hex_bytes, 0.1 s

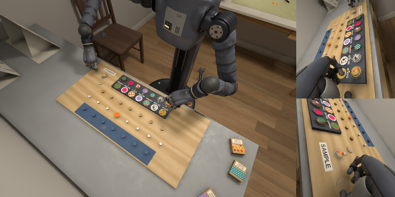R -326 741 719, 0 100 0, 19 0 -98, 24, tips 16 20 106, 16 74 108, 6 43 74, -10 40 66, -22 39 60. L 151 695 417, -1 100 0, 100 1 -8, 24, tips 16 -20 106, 16 -74 107, 6 -44 74, -10 -40 66, -22 -39 59. Base. Camera 1582, 0 84 54, 100 -1 0

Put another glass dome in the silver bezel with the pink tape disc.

8017FF834800800800BF9800800800800800800800800800800800800800800800800800800800800800BF5800800800800800800800800800800800800800800800800800800
